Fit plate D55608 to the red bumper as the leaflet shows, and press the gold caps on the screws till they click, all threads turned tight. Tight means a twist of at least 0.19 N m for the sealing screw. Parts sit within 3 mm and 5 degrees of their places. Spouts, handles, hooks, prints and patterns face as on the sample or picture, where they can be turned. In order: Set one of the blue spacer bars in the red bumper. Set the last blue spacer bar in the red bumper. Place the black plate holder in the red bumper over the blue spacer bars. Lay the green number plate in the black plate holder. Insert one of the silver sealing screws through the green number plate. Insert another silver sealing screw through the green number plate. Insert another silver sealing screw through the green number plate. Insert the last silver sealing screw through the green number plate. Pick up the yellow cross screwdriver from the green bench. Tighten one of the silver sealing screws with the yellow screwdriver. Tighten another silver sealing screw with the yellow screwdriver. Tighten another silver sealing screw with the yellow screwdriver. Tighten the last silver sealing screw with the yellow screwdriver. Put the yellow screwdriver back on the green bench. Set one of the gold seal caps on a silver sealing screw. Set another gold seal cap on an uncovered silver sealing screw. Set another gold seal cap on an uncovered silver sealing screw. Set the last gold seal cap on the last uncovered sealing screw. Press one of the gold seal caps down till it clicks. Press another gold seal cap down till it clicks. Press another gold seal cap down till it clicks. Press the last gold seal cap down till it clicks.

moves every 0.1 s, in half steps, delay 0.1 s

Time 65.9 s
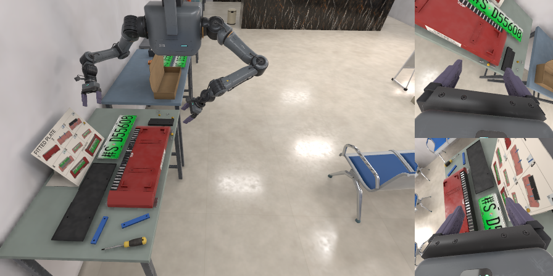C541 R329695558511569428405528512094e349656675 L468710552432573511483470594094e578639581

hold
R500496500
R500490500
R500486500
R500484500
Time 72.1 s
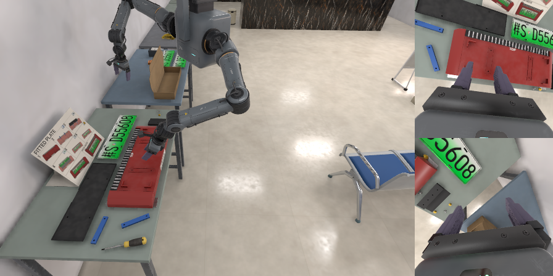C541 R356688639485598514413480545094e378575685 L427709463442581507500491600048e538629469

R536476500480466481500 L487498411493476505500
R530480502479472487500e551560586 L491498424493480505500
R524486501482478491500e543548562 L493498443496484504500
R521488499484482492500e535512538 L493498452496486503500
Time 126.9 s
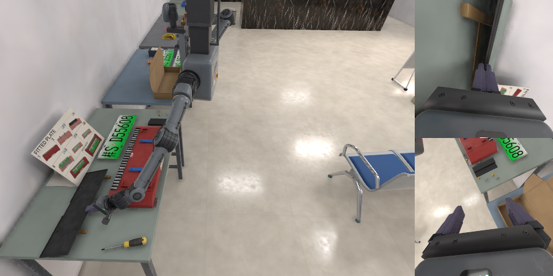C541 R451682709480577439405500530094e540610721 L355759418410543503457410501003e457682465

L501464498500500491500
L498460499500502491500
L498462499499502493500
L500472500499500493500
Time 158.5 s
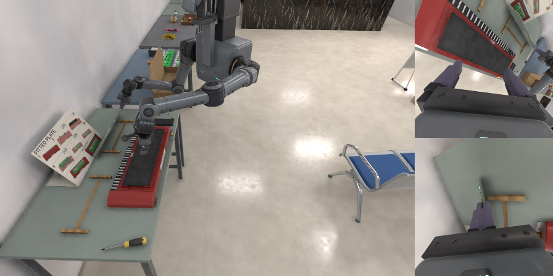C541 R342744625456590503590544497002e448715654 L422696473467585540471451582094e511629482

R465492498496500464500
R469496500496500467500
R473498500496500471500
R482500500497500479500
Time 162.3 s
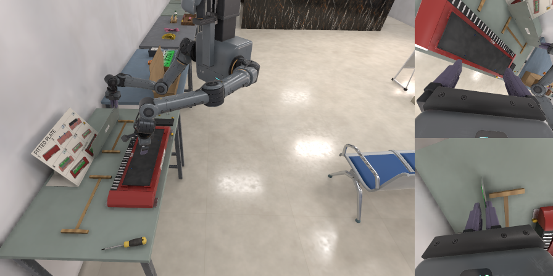C541 R332742623488599500599512496014e423703633 L422696473467585540471450582094e511629482

R497502465
R497500456
R497498447
R497500443
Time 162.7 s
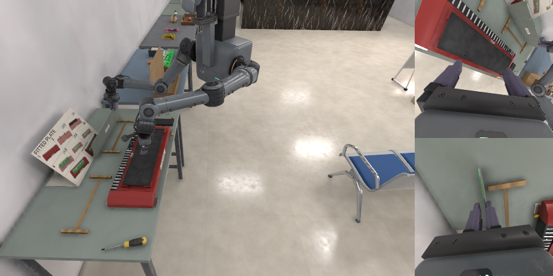C541 R332742615488599501599512496014e423702631 L422696473467585540471450582094e511629482

R497500440
R497500440
R497500438
R497500438
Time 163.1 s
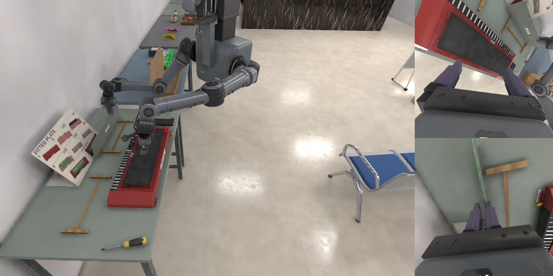C541 R331742602488599501599512496014e421700627 L422696473467585540471450582094e511629482

R497498440
R497500440
R497500440
R497500440
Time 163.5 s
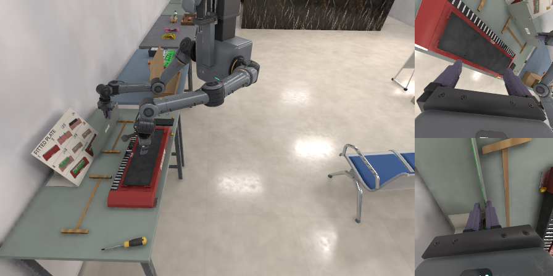C541 R330743588488599501599512496014e418697623 L422696473467585540471450582094e511629482

R497498440
R497498443500500500500
R498500454
R498500468
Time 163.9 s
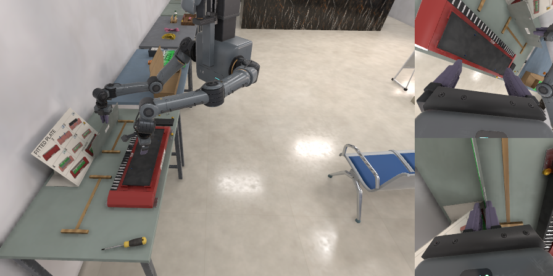C541 R330742576488599501599512496014e415692618 L422696473467585540471451582094e511629482

R498500481
R500500491
hold
hold
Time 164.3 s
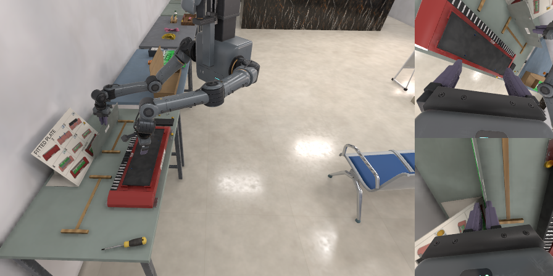C541 R330742572488599501599512496014e413689616 L422696473467585540471450582094e511629482

hold
R500500500500500500486
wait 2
R503500499
hold
R500502500
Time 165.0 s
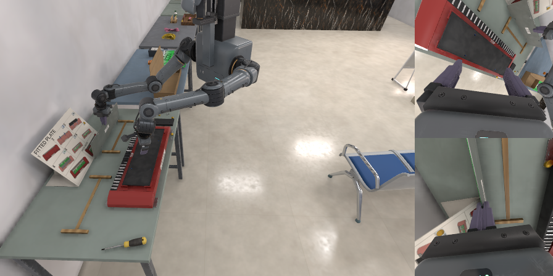C541 R330742572488599501599512496002e414690616 L422696473467585540471450582094e511629482

R500500500
R502500501
R504500500
hold
hold
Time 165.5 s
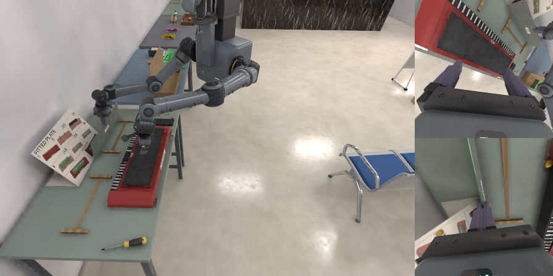C541 R330742572487599501599513496002e414690616 L422696473467585540471450582094e511629482

hold
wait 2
Re493494501
Re487486504
Re482480504
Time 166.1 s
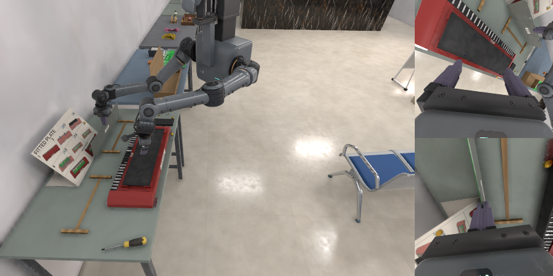C541 R331742572488599501599512496002e414690616 L422696473467585540471450582094e511629482

Re479476505
Re477474506
Re477472506
Re477470506
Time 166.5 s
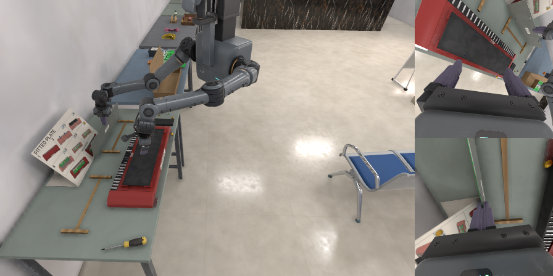C541 R330742572488599501599512496002e409685617 L422696473467585540471450582094e511629482

Re477468506
Re478468504
Re479466503
Re479464501 L500500500
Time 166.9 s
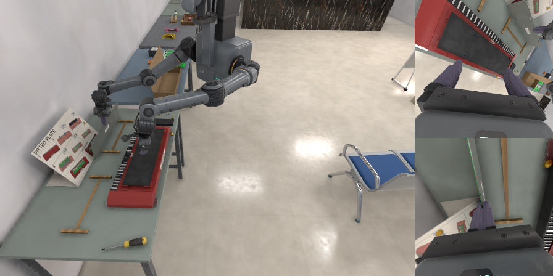C541 R330742572488599501599512496002e404678618 L422696473467585540471450582094e511629482

Re480464499
Re483466498
Re487468495
Re487468494
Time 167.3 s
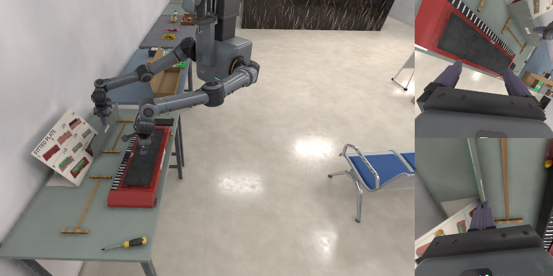C541 R330742572488599500599512496002e400671619 L422696473467585540471450582094e511629482

Re488470492
R502502501e492472489
Re493470487
hold
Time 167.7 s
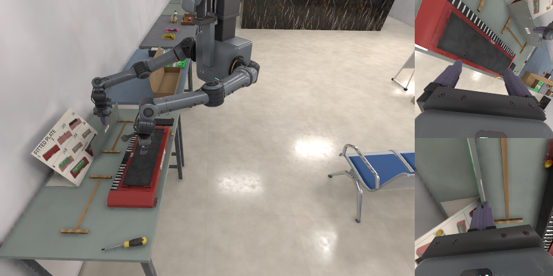C541 R330742572488599500599512496002e398664617 L422696473467585540471450582094e511629482

Re497482487
Re497476483
Re498476481
hold
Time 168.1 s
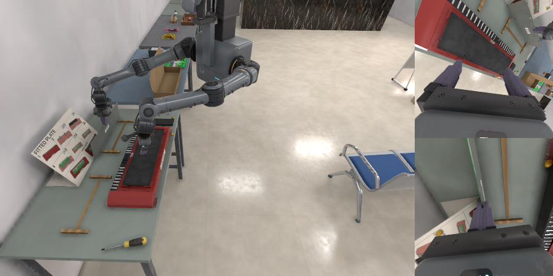C541 R330742572488599500599512496002e397660615 L422696473467585540471450582094e511629482

Re499482484
R502498501
R504492502
R504482500
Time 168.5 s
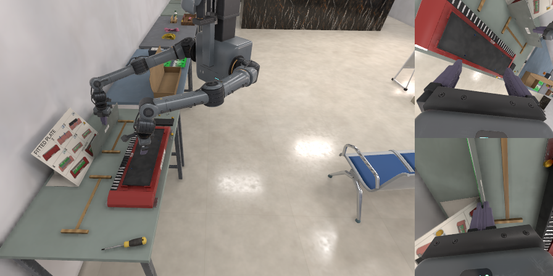C541 R330742572488599500599512496002e396656614 L422696473467585540471451582094e511629482

R505470498
R508458497
R516444499
R527432496499500502500e482466549
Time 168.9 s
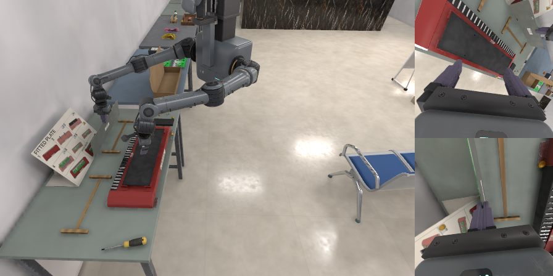C541 R332737572488599501599512496002e395655618 L422696473467585540471450582094e511629482

R535428493e481438555
R545432491501500503500e484432546
R555440480502500505500e488438528
R560448465501498507500e496444516
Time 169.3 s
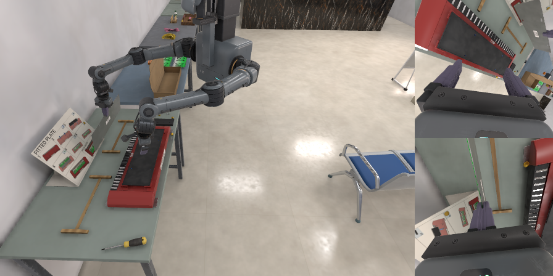C541 R339722571486599500599514496002e391645628 L422696473467585540471450582094e511629482

R563462451501498512500e498448495
R564476440501498516500e502456474 Le501500498
R566488435501498516500e506466461
R565492434500498518500e511460447
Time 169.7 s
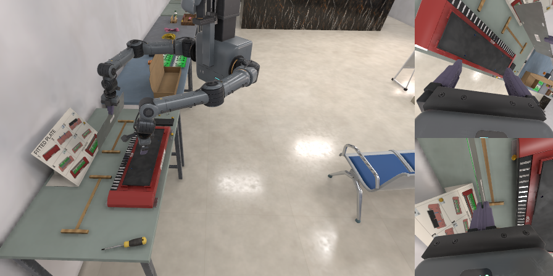C541 R353713561476597501597524496002e390634628 L422697473467585540471450582094e511629482

R565494434500498522500e517452435
R569496438502498523500e526450421
R571498439502500523500e537450409
R570500441501500525500e548454401
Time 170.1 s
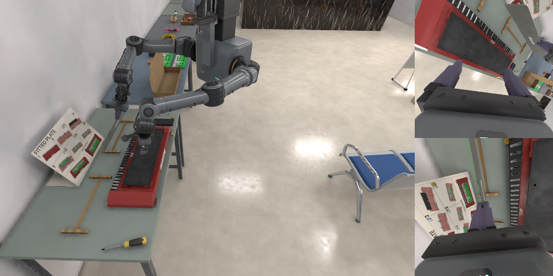C541 R368712547461592501592539497002e394624614 L422696473467585540471450582094e511629482

R571502444501498525500e557460399
R574506446500498522500e564478400
R575508448501498521500e572490402
R574510450502498519500e582492404
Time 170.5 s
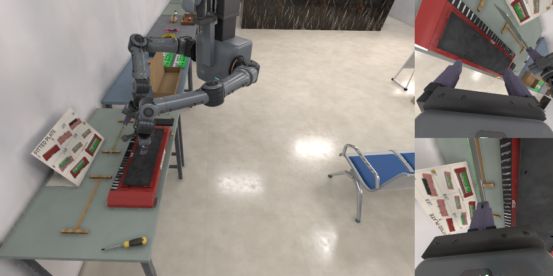C541 R384713534445584501584555498002e406616592 L422696473467585540471450582094e511629482

R571514453501500516500e584502413
R564518456502500514500e574520428
R558522464500498513500e563532442
R553524466500498513500
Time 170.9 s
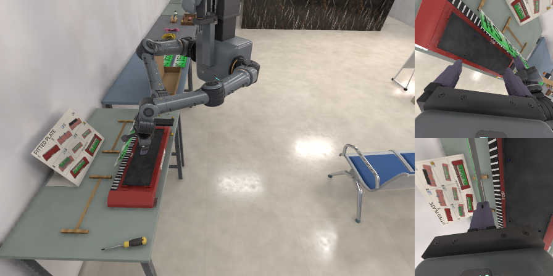C541 R400717524435576502576565498002e424617573 L422696473467586540471451582094e511629482

R548526471501500512500
R546528471500500509500
R539528475500498509500
R533526479501498507500
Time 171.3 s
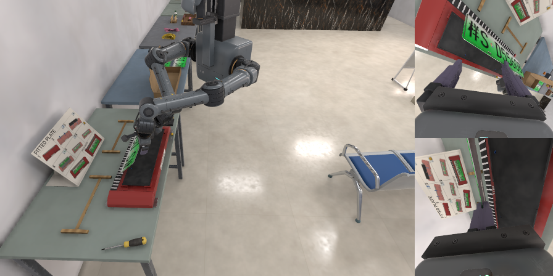C541 R411723517429570502570571498002e436626564 L422696473467585540471451582094e511629482

R526524484500500504500
R516520490500500504500
R507514495
R503508499
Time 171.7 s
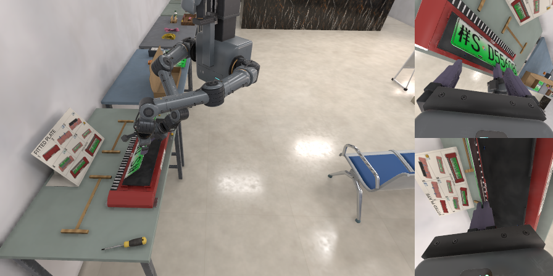C541 R417728514426567501567574499002e444633560 L422696473467585540471451582094e511629482

hold
R500500500
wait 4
R498498499
hold
hold
hold
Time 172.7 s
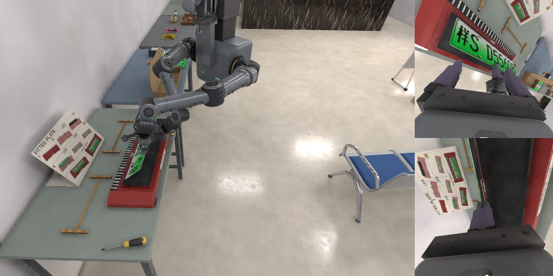C541 R417729513426567501567574499002e444634560 L422696473467585540471450582094e511629482

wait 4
R500498500
hold
hold
R498500499499500502500
R501502498498500504500
R501504498496500503500
R501504498496500503500
hold
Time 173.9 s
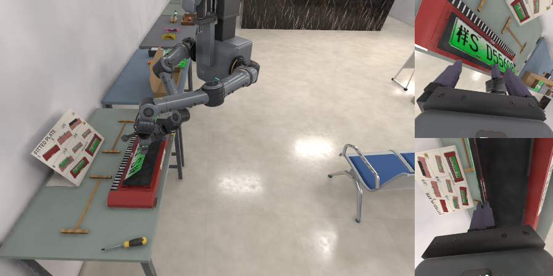C541 R417730513425567500567575498002e445635560 L422696473467585540471450582094e511629482

hold
hold
R500502500
R500506500
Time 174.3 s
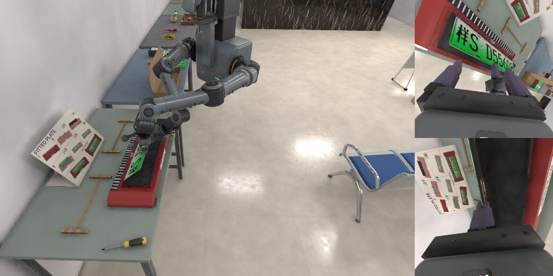C541 R417730513425566500566575497002e445635559 L422696473467585540471450582094e511629482

R502508501
R501506503
R499502506
R500500509
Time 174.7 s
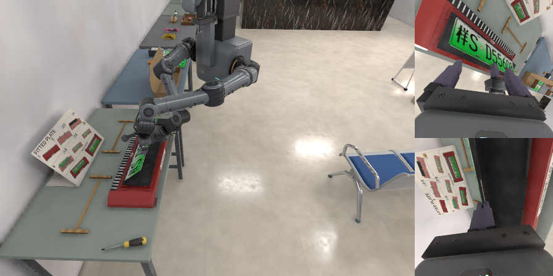C541 R417732513425566500566575498002e445637559 L422696473467585540471450582094e511629482

R500500504
R500502500
R500506496500500500500
R500508496500500500500
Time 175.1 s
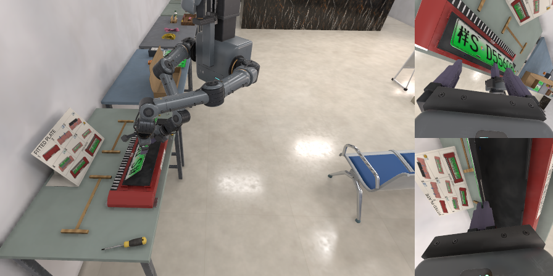C541 R417732514425566500566575498002e445637559 L422696473467585540471450582094e511629482

R500506496500500500500
hold
hold
R501502498
hold
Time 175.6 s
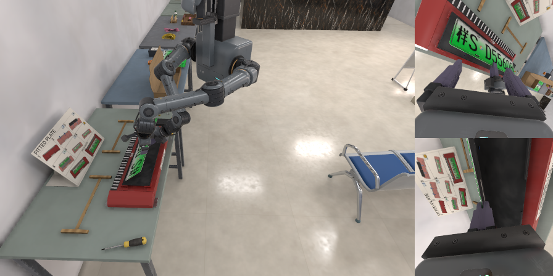C541 R417733514425566502566575499002e446638559 L422696473467585540471450582094e511629482

R501500498
hold
hold
R500498500
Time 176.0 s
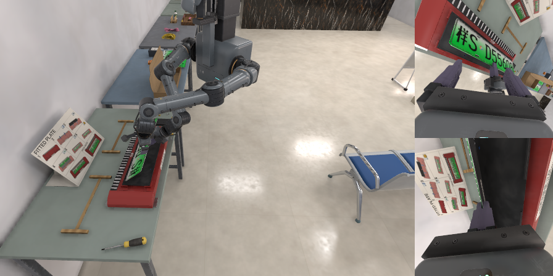C541 R417734514425566502566575499002e446638559 L422696473467585540471450582094e511629482

R501494498
R499488497
R499486497496500500500
R499486497
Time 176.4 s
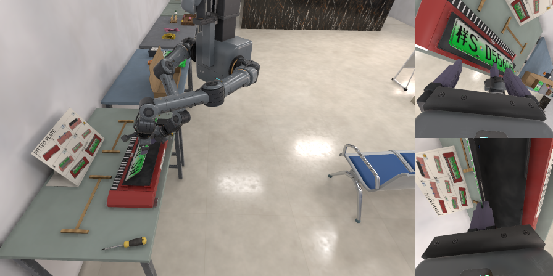C541 R417732513425566500566575498002e446637559 L422696473467585540471450582094e511629482

R499490497
R501494498
hold
hold
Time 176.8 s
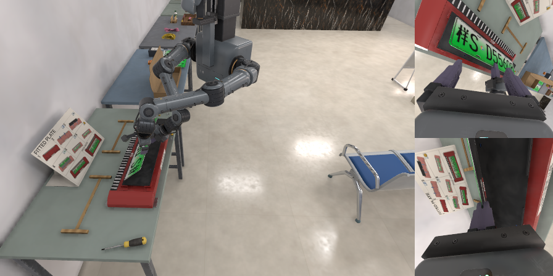C541 R417730513425566500566575497002e445636560 L422696473467585540471450582094e511629482

hold
R500502500
R500506500
R500508500
R499506502
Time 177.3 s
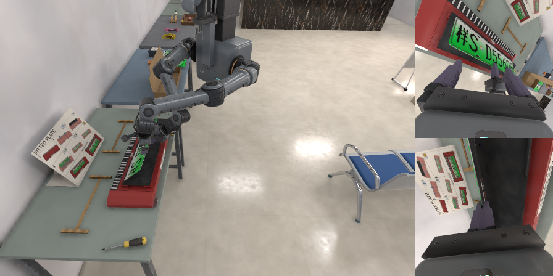C541 R417732513425566500566575497002e445636559 L422696473467585540471450582094e511629482

R500502504
R498500508
R499500506
R500502500
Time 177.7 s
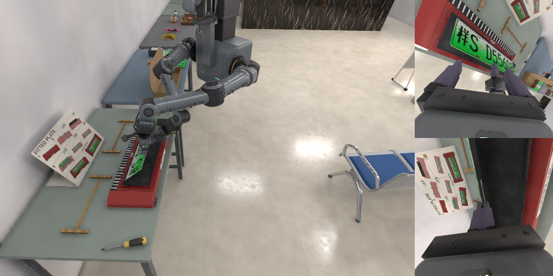C541 R417732514425566500566575498002e445637560 L422696473467585540471450582094e511629482

R500504496
R500506496500500500500
R500506496
R500504496
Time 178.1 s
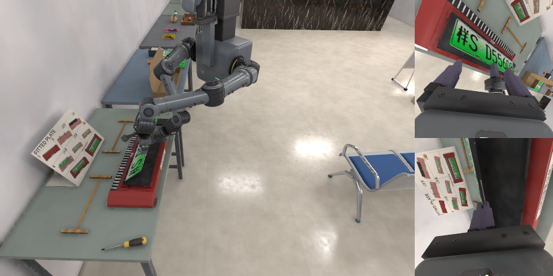C541 R417733514425566501566575499002e445638559 L422696473467585540471450582094e511629482

hold
R501502498
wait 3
R501498498
R501494498
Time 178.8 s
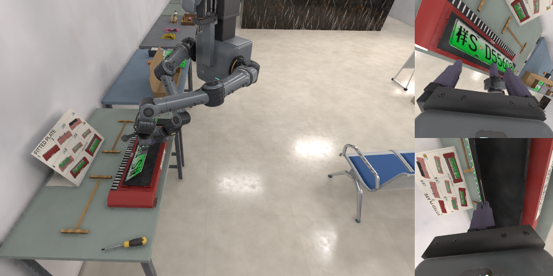C541 R417734514425566501566575499002e446639559 L422696473467585540471450582094e511629482

R499488497
R499486497496500498500
R498486499
R498490499499500502500
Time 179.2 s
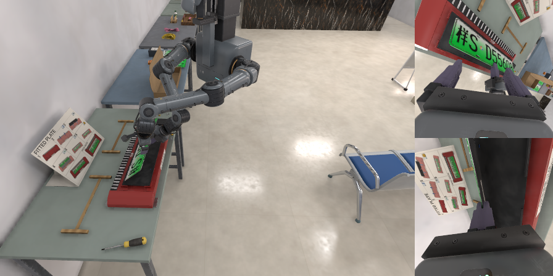C541 R417731513426567500567574497002e445636560 L422696473467585540471450582094e511629482

R499494497
hold
R500498500
hold
hold
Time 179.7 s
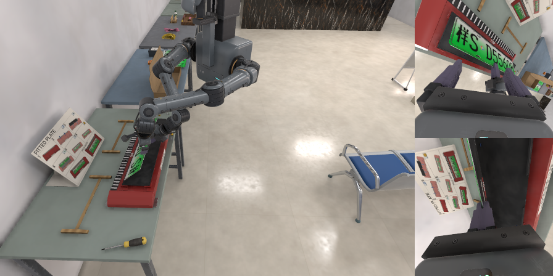C541 R417731513425566499566575497002e444636560 L422696473467585540471450582094e511629482

R500502500
R500506500
R500508500
R501506503
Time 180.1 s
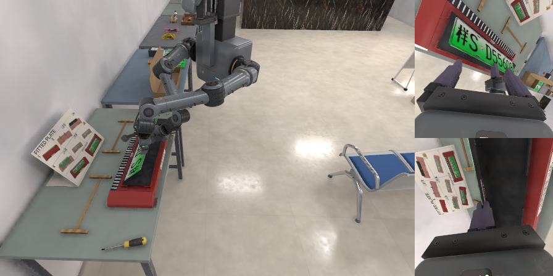C541 R417732513425566500566575497002e444636560 L422696473467585540471450582094e511629482

R502502505
R501500507
R500500504
R498502499
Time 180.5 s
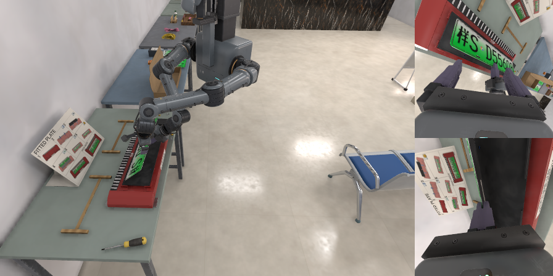C541 R417732514425566500566575498002e444637560 L422696473467585540471450582094e511629482

R499506497500500500500
R500508496
R500506496500500500500
R500504496
